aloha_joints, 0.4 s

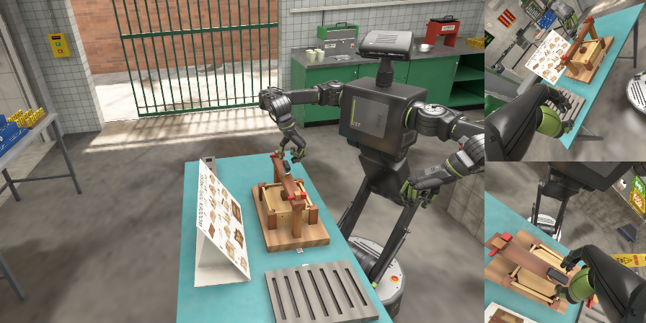R joints 93 25 -78 86 109 -103 -83, 457 -94 285, 29 -18 -94, -80 50 -34, 36, tips 15 21 124, 23 72 125, 6 72 125, -10 41 66, -22 39 59. L joints 81 85 -63 101 118 -80 -43, 403 381 310, 1 0 -100, -50 87 0, 19, tips 15 -30 125, 24 -64 126, 6 -64 125, -10 -41 66, -22 -39 59. Torso joints 455. Base. Camera 1233 695 903, -50 -71 -49, -80 60 -6
[1.408, 1.483, -1.091, 1.754, 2.055, -1.401, -0.745, 0.20, 0.015, -0.030, 0.125, 0.024, -0.064, 0.126, 0.006, -0.064, 0.125, -0.010, -0.041, 0.066, -0.022, -0.039, 0.059, 1.627, 0.444, -1.354, 1.494, 1.911, -1.791, -1.454, 0.37, 0.015, 0.021, 0.124, 0.023, 0.072, 0.125, 0.006, 0.072, 0.125, -0.010, 0.041, 0.066, -0.022, 0.039, 0.059, 0.455, 0.000, 0.000, 0.000]

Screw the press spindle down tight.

[1.408, 1.483, -1.091, 1.754, 2.055, -1.401, -0.745, 0.20, 0.015, -0.029, 0.125, 0.024, -0.064, 0.126, 0.006, -0.064, 0.125, -0.010, -0.041, 0.066, -0.021, -0.039, 0.059, 1.579, 0.453, -1.369, 1.516, 1.873, -1.759, -1.476, 0.28, 0.015, 0.025, 0.124, 0.023, 0.068, 0.125, 0.006, 0.067, 0.125, -0.010, 0.041, 0.066, -0.021, 0.039, 0.059, 0.455, 0.000, 0.000, 0.000]
